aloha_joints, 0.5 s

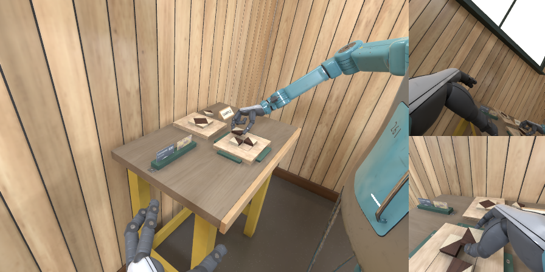R joints 70 74 -111 82 22 16 112, 481 -403 54, 16 66 -73, 97 -25 -1, 25, tips 15 18 124, 15 72 125, 7 45 63. L joints 0 59 -19 98 -6 40 128, 426 243 199, 6 -99 -12, -95 -2 -31, 96, tips 15 12 123, 21 -106 124, 4 -106 125. Torso joints 385. Base. Camera 344 433 476, 29 -82 -49, -93 -37 8
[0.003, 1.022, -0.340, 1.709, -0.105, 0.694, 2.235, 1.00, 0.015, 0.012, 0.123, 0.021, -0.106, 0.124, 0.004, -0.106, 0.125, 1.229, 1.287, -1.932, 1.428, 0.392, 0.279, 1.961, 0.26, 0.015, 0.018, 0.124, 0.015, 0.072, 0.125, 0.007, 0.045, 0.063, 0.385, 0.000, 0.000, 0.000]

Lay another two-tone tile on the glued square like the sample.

[0.003, 1.022, -0.339, 1.709, -0.105, 0.694, 2.235, 1.00, 0.015, 0.012, 0.123, 0.021, -0.106, 0.124, 0.004, -0.106, 0.125, 1.177, 1.260, -1.896, 1.393, 0.426, 0.288, 1.924, 0.10, 0.015, 0.029, 0.123, 0.016, 0.061, 0.123, 0.007, 0.044, 0.064, 0.385, 0.000, 0.000, 0.000]
